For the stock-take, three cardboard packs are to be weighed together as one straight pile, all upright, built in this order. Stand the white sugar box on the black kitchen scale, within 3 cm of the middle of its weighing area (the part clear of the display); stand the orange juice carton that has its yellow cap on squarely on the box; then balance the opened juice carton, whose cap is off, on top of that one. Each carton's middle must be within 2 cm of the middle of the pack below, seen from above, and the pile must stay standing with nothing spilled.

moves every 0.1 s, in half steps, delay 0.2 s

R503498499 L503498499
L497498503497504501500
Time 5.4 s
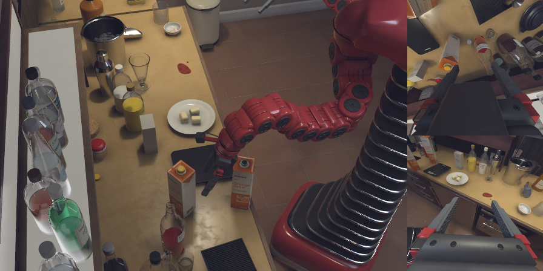C549 R553815702430545446438499579080e633796705 L501805464462592493497492400080e564765489

L485498509495510502500e484506510
L465500519491520505500e469514519
L447502529487530505500e458516525
L437506537482538505500
L433508540480542506500
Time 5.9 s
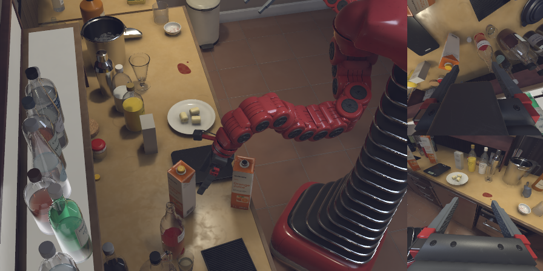C549 R553815702430546446438499579080e633796705 L494805467459591493485486402080e560767492

L437508542480542506500e466512531
L436506543480542506500
L439504547478540505500e464510536
L440506550478540505500e465512537
L442506550477540507500e466516540
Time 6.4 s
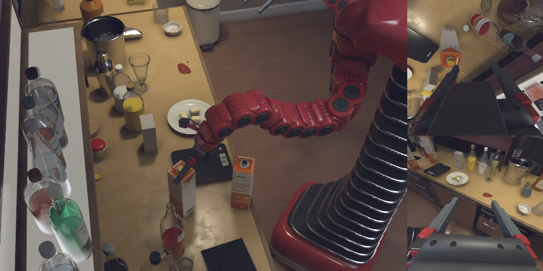C549 R553815702430546446438499579080e633796705 L480807476454589493457471415080e553768497

L444508551478540505500e465518543
L449510554476540504500e466518546
L451510555476540504500e467518544
L454510554476540504500e468520545
L455508554474540504500e466522550
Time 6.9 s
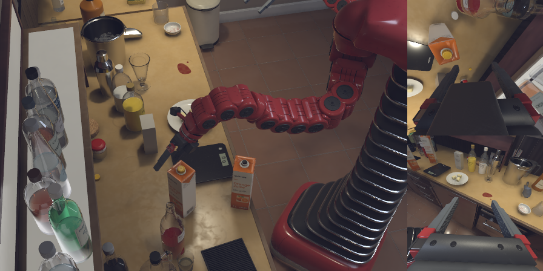C549 R553815702430546446438499579080e633796705 L468810488449586493435456438080e546772506

L459510556474540504500e464526554
L461510557472538503500
L462512560475538502500e477516546
L465514561473538501500e477514546
L468514560473538501500e474520552
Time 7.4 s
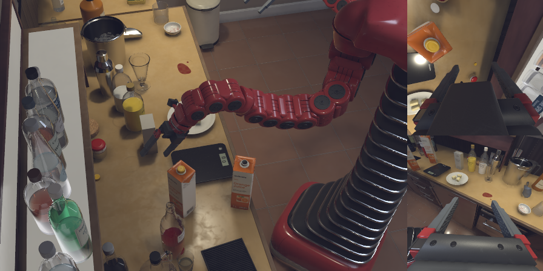C549 R553815702430546445438499579080e633796704 L459812499446584492423447465080e540776516

L468514560473538501500e477522555
L471516559473538501500e480524554
L473516558473538501500e480524553
L475516559471536500500
L479518561471536500500e485522557
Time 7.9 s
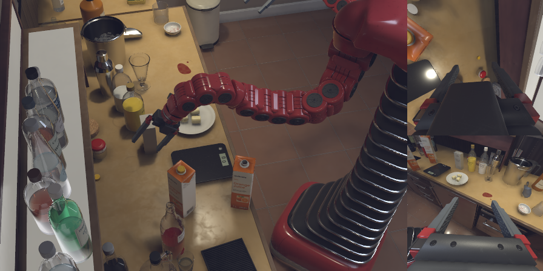C549 R553815702430546445438499579080e633796705 L452816512443582492418443500080e535780527

L481520562471536500500e491520553
L483520561471536500500e492524556
L483520561471536500500e493524554
L485520561471536502500
L486520560469536501500
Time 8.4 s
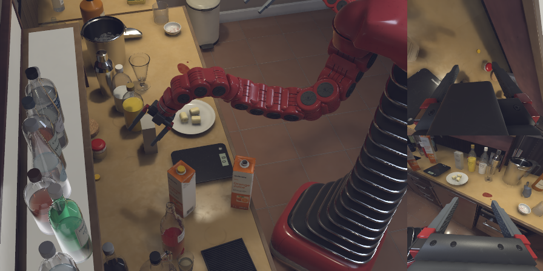C549 R553815702430546446438499579080e633796704 L446821526441580490423448537080e533785539

L489522559470536499500e498522552
L491524558470536499500e501524551
L493524558470536499500e501524551
L495524559470534499500e504522550
R503498499 L495524559470534499500e503526552
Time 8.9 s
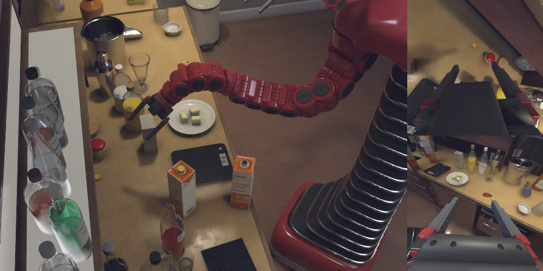C549 R553815702430546445438499579080e633796704 L444826538438578489436458565080e533790550

L498526556470534499500e505528551
L498528556469534501500e510526546
L500526557469534501500e513526548
L500528557469534501500e511530549
L504530554468534498500e511532549
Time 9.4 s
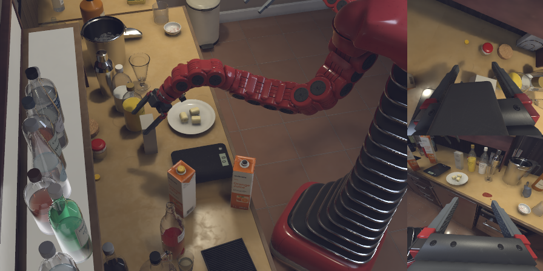C549 R553815703430546445438499579080e633796705 L443832550435575487455476586080e535795561

L503530552468534498500e514528542
L503524546471528500500e513520534
L503518537479522502500
L505512522487514500500
hold
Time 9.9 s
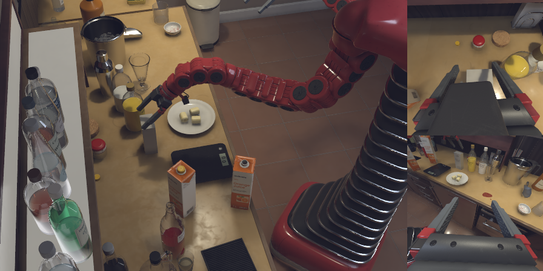C549 R553815703430546445438499579080e633796705 L443839561432572486477497597080e538801569

hold
L503498499
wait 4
L503496497
L504496495
hold
hold
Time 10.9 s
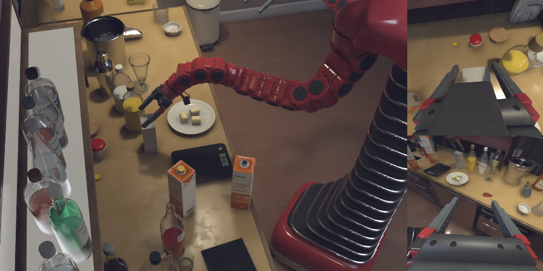C549 R553815703430546445438499579080e633796705 L443840563432572486480500598080e539801571

hold
L498504499
L497514501499498502500
L497520503
L499522502
L499516502
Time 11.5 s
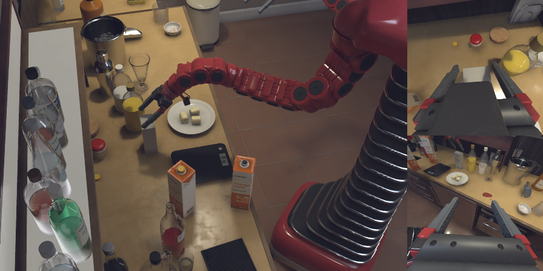C549 R553815703430545445438499579080e633796705 L443841562432572485479500598080e538803571

L500512500
L501510498
L503510499
hold
L503502499
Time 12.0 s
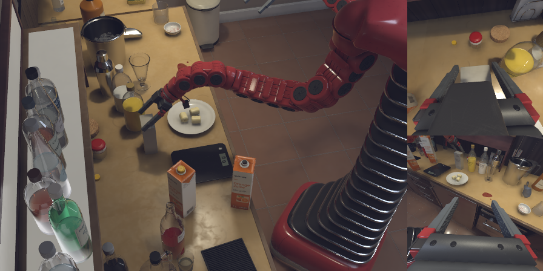C549 R553815703430546445438499579080e633796705 L442845563432572485479500598080e539805570

L502498496500498500500
hold
hold
hold
L503510499
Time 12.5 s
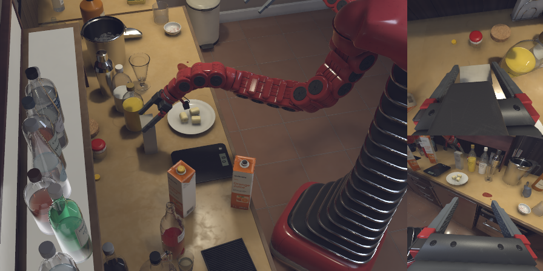C549 R553815703430546445438499579080e633796705 L442846563432572485478500598080e539805570

L503522499
L503538499
L503546499
L502552501
L503552499
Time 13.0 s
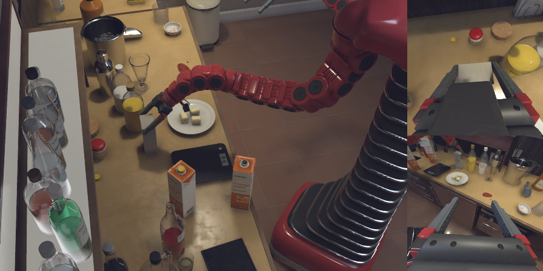C549 R553815703430546445438499579080e633796705 L443853563432572484478500598080e539808570

L503546499
L503534499
L502518501
hold
hold
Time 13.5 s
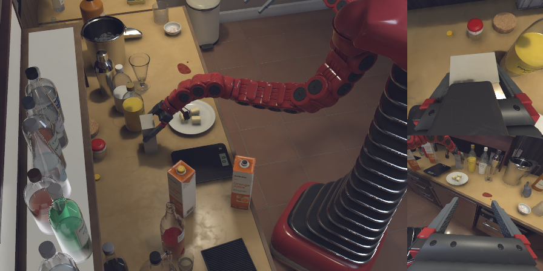C549 R553815703430546445438499579080e633796705 L442861563432572484478501598080e539813569

L502498496500500500496
hold
hold
L503496499
L503496499500500500496
hold
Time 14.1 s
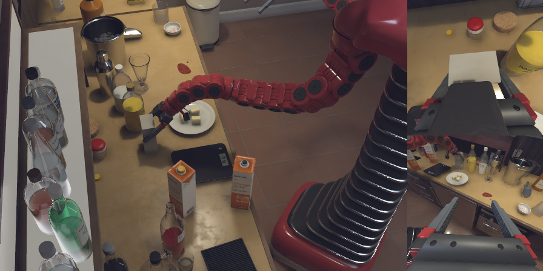C549 R553815703430546445438499579080e633796705 L442862563432572484478501598076e539813569

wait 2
L502496501500500500496
L502494501
L502484501
L503472499
L501452498
L503442499
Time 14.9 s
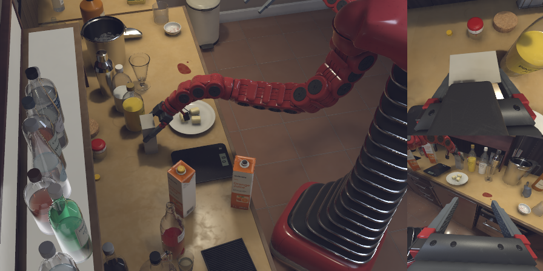C549 R553815703430546445438499579080e633796705 L442861563432572485478500598075e539813569

L504442500
L505452502
L503466499
hold
hold
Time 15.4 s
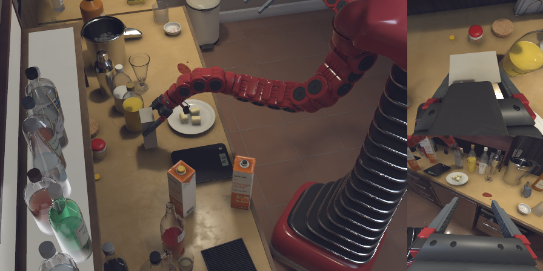C549 R553815703430546445438499579080e633796704 L443851563432572485478500598075e539808571

hold
hold
L513490495500496500500
L526484487500488500500
L549480474500478500500
L570480462500468500500
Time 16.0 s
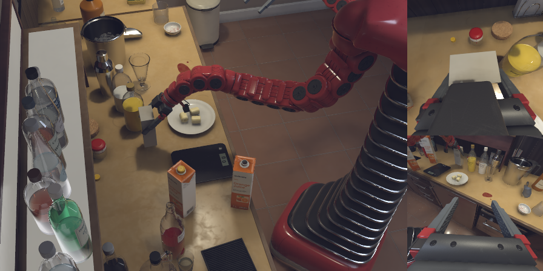C549 R553815703430546445438499579080e633796704 L443850562432572484477500597075e540808572

Re501498503 L590482447499460502500e553516557
L603486439499456502500
L613496435500454500500
L616498434498452499500
L619504431498452499500
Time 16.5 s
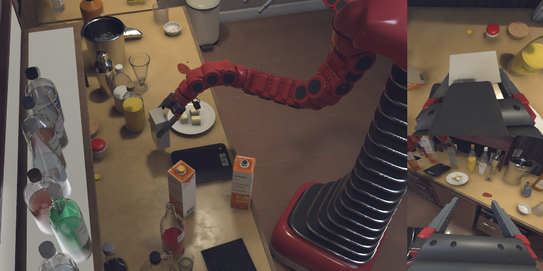C549 R553815703430546445438499579080e633796705 L459847553438571468454500589075e551812583

L619510431498452499500
L613520435500456500500e546528519
L603528444498462499500e543532511
L576534460500472500500e535528505
L549534474498482499500e522526499
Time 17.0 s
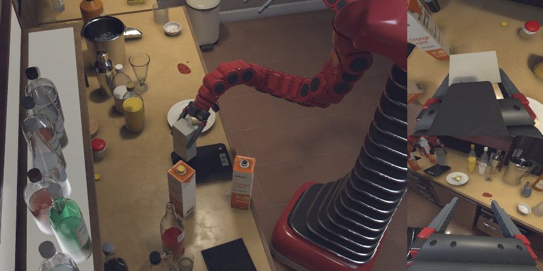C549 R553815703430545445438499579080e633796705 L486850537453571448426500567075e562818589

L523534488
L511524496
L503512499
L503500499
L503498499
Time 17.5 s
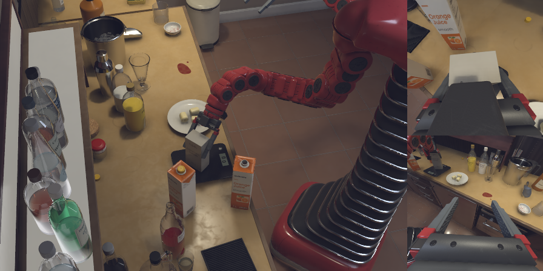C549 R553815703430546445438499579080e633796705 L492857534458571444421501561075e566822589

hold
hold
L501500498500500500510
hold
hold
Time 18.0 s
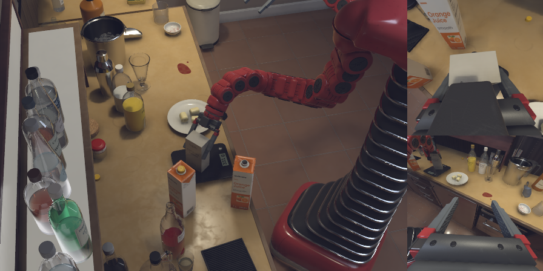C549 R553815703430545445438499579080e633796705 L492857534458571444421500561075e566822589

hold
L501492498
L503484499
L503472499
L503460499
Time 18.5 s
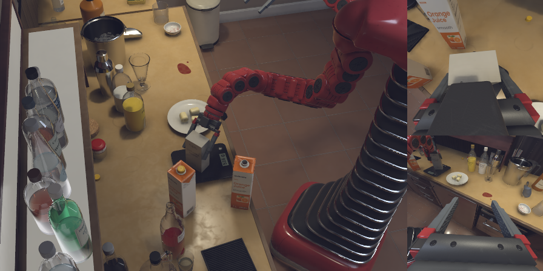C549 R553815703430545445438499579080e633796705 L492857534458571444421500561080e566822589

L501452498
L501448498
L501448498
L501444498
L501444498
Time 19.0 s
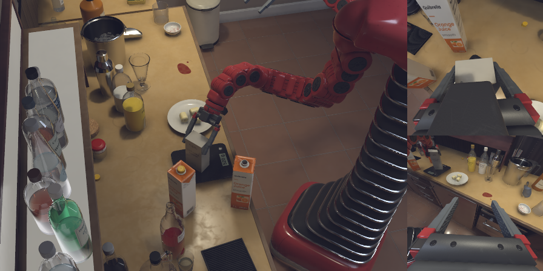C549 R553815703430545445438499579080e633796705 L492848534458571444421500561080e563817590

L503446499e482466510
L503454499
L501464498
L501474498
hold
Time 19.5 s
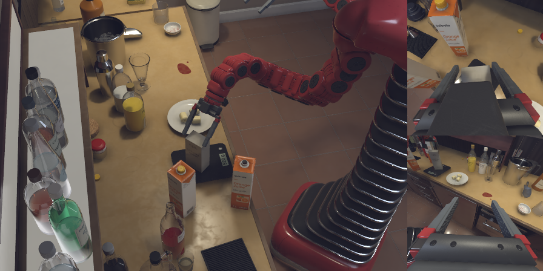C549 R553815703430545445438499579080e633796705 L492837534458571444421500561080e560811592

hold
hold
hold
L503492479500502500500
L504486458500504500500
L506476424499508502500
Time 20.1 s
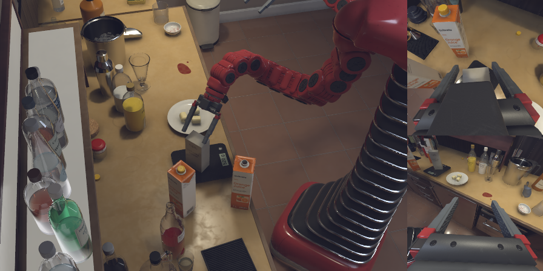C549 R553815703430545445438499579080e633796705 L492835534458571444421500561080e560810592

L507470398499510502500
L508466381499512502500e474480431
L508466382497510501500e470480427
L507470402497510503500e477480439
L507476426
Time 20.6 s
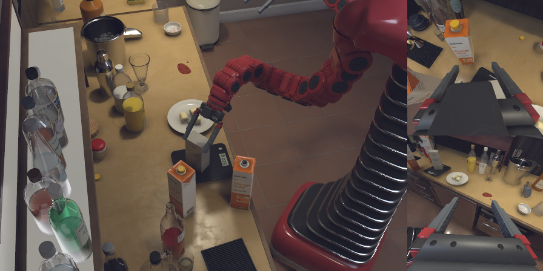C549 R553815703430545445438499579080e633796705 L493830516454571447425500566080e555806580

L506486459499504502500
hold
hold
L501498498
hold
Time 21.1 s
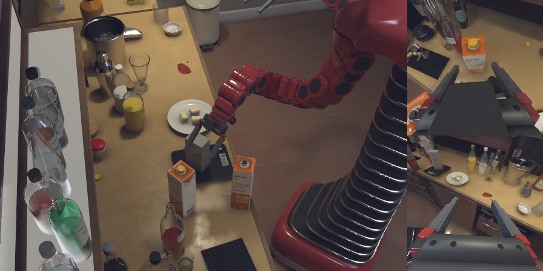C549 R553815703430545445438499579080e633796705 L494826504451570448427500569080e553804573

L500500496
L497506492
L491516487
L483526479499500502500
L478534472
L472542465
